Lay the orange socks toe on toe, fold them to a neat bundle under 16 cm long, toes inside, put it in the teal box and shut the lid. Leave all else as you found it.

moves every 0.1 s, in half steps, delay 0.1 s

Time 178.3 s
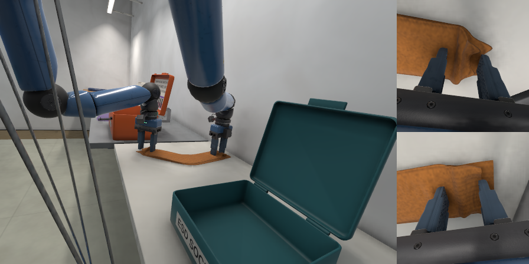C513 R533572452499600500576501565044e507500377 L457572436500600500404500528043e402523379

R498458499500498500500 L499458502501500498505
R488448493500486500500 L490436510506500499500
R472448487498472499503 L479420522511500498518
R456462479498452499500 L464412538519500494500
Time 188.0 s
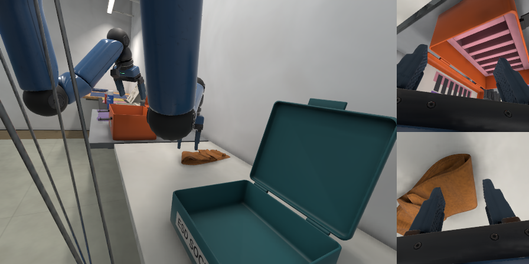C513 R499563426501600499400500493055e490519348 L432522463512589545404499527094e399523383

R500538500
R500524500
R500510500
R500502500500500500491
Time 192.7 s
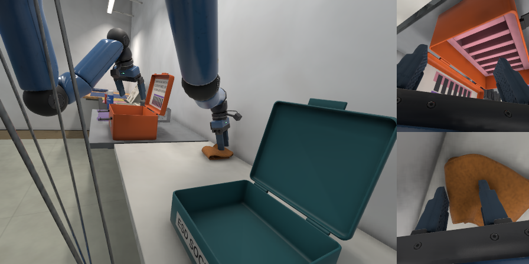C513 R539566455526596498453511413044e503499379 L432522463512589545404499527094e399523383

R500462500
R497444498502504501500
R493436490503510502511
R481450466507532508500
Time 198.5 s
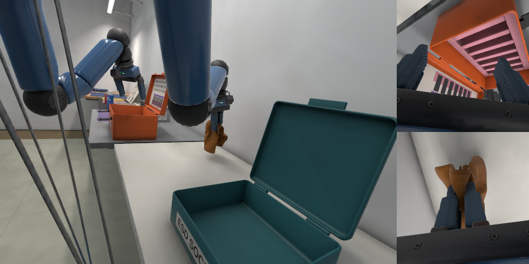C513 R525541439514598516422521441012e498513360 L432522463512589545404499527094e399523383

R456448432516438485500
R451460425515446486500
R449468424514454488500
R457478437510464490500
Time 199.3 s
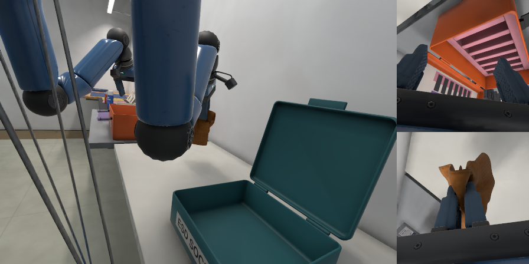C513 R510527415511591540471542414012e490524331 L432522463512589545404499527094e399523383

hold
R500500500
B500500497
B499501490
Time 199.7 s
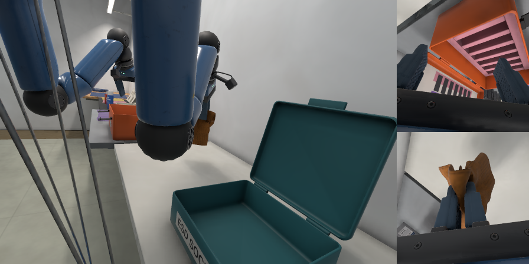C513 R510527415511591540472542414012e490524331 L432522463512589545404499527094e399523383

B498503479
B497504467
B497505456
B496506448
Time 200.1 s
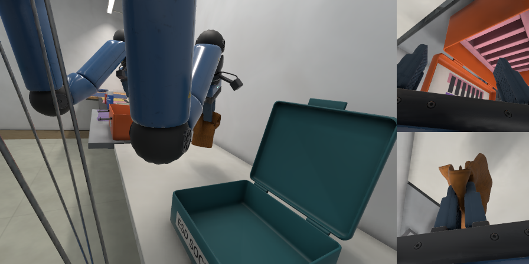C513 R514528410513591540466542416012e489524327 L439522462515589544406499533094e401523385

B496508440
B495509434
B495509429
B495509426
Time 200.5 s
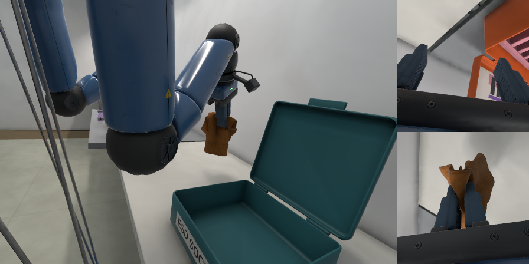C513 R526528391521591536450542424012e484524316 L464522457524589540415499552094e409523389

B495509424
B495509424
B495509426
B495508431
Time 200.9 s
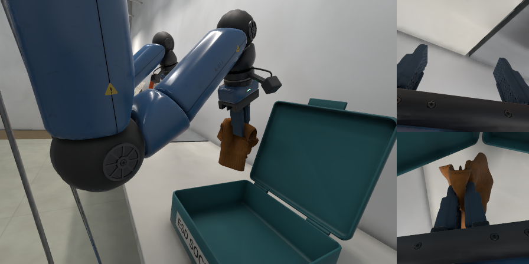C513 R534527366529591530433542438012e476524304 L489522446532589533429499571094e420523392

B495508436
B495507442
B496506450
B497505460
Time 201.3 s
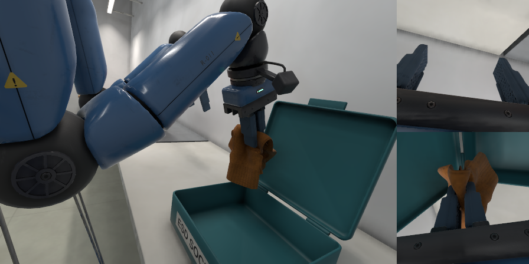C513 R536527345535591524423542452012e466524295 L507522432538589526444499583094e429523393

B498504470
B499502481
B500500492
hold
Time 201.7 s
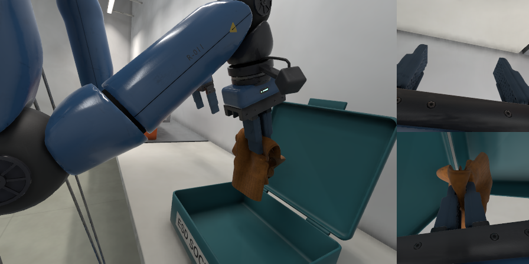C513 R535527337536591521419542459012e461524291 L513522425540589523451499587094e434523393

hold
hold
hold
hold
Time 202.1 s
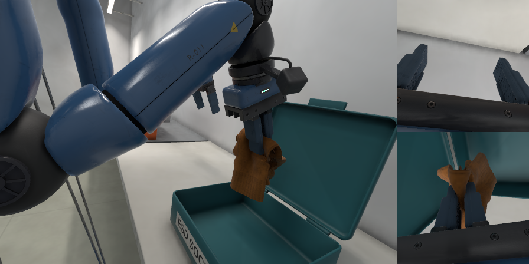C513 R535528336536591521419542459012e461524291 L514522425540589523451499587094e434523392

hold
hold
hold
hold
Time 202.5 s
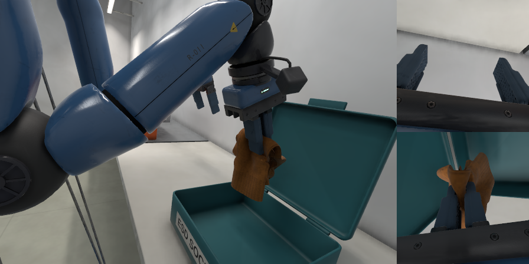C513 R535527336536591521419542459012e461524291 L514522425540589523451499587094e434523392

hold
hold
hold
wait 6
R505520496496500505500
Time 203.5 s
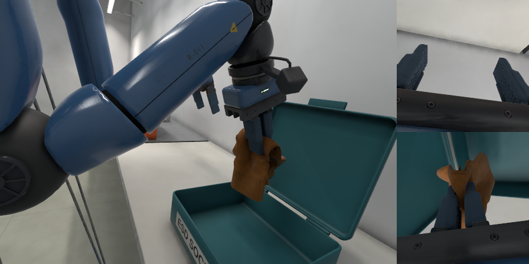C513 R535527336536591521419542459012e461524291 L514522425540589523451499587094e434523393

R512542491494500511500
R517558488492500514500
R518570483491500516500
R508576479492502514500
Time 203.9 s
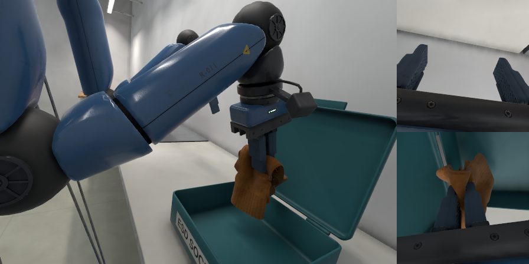C513 R538538334528595516416533456012e462524291 L514522425540589523451499587094e434523392

R494572475493502510500
R480564470494500508500
R471556468497500508500
R466550469497500508500
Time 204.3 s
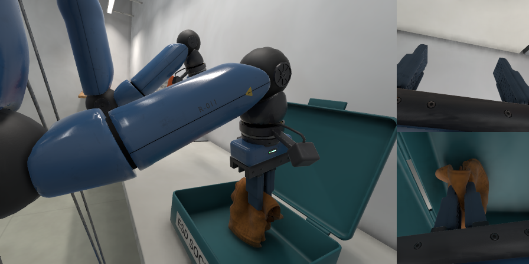C513 R537554328521597511414524455012e458524289 L514522425540589523451499587094e434523392

R464544468496500509500
R463540469493500512500
R465538473492500514500
R468532479492502514500
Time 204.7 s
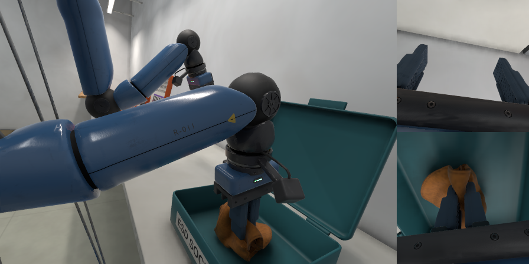C513 R529564322513599507413515454012e451525285 L514522425540589523451499587094e434523392

R473524482493500512514
R483512490
R492504494498500503532
R497498498
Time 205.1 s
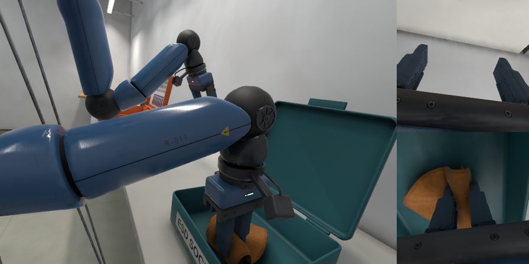C513 R524568318507600503412508453028e449525284 L514522425540589523451499587094e434523393

R498496499
R496496499
R496494499
hold
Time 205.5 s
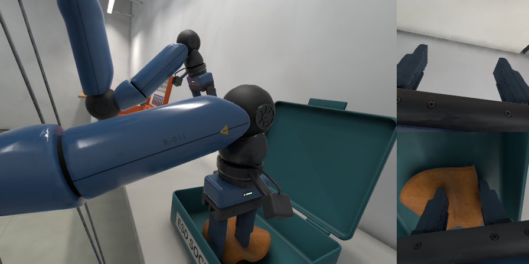C513 R523567318506600503412507453044e448525283 L514522425540589523451499587094e434523392

R498498499
hold
hold
hold
R500480500501500498500
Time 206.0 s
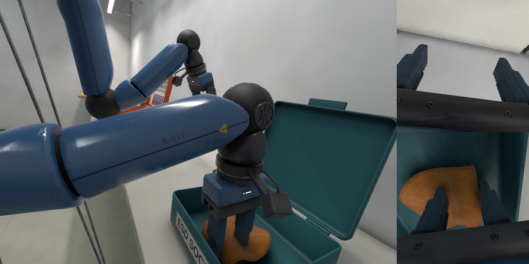C513 R523567318506600503412507453044e448525283 L514522425540589523451499587094e434523392

R500458500504500495500
R504438501504500491500
R510424503504500485504
R520412507500500477500
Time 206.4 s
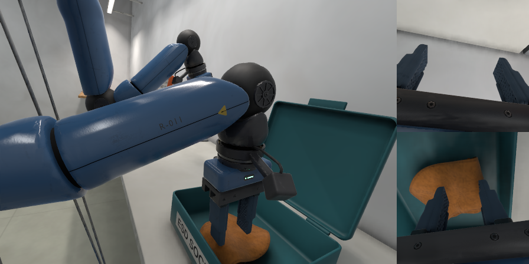C513 R523558318510599505412511454044e448525283 L514522425540589523451499587094e434523392

R528410509497502470506
R527426508499502472500
R518448506500500480500
R510472503500500490500
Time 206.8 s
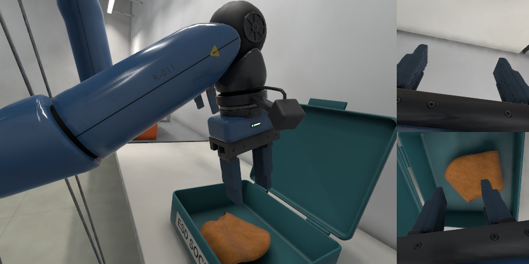C513 R528540319530595505416529454050e450525284 L514522425540589523451499587094e434523392

hold
hold
hold
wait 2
R512482511496504492500
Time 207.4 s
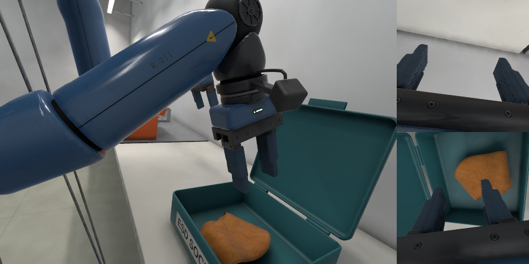C513 R530536320534594505417532454050e451525285 L514522425540589523451499587094e434523392

R526462522493508482500
R540442530490514473500
R551428539487518465500
R555418547487516465500
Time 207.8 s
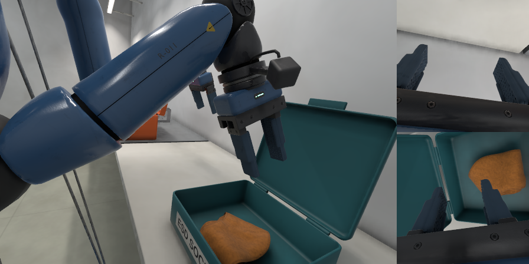C513 R534531323543590500418538457050e456524288 L514522425540589523451499587094e434523392

R557414548488516466500
R558414546489516469500
R557420543489512474500
R558440539493508482500
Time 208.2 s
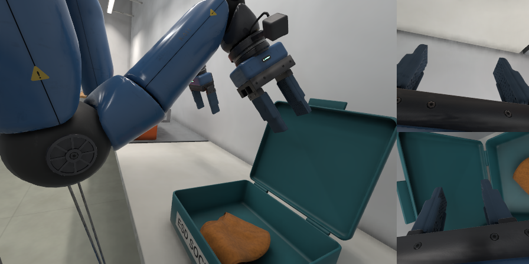C513 R548510335566573483427557463050e468521302 L514522425540589523451499587094e434523392

R559462532496504489500
R553476523499502494500
R542488514
R522496507
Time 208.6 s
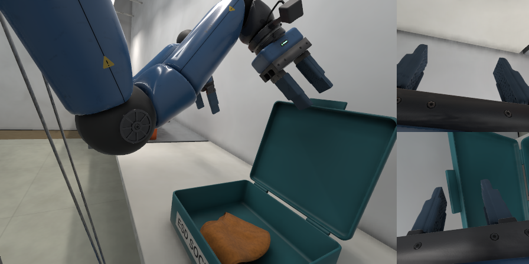C513 R559500342571566477431562464050e478515313 L514522425540589523451499587094e434523392

R506498502
hold
hold
hold
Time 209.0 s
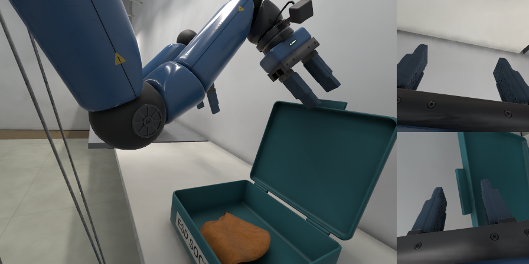C513 R563499343571566478431563465050e480514314 L514522425540589523451499587094e434523392

R507514498
R509526494500500500497
R499528484
R481522476
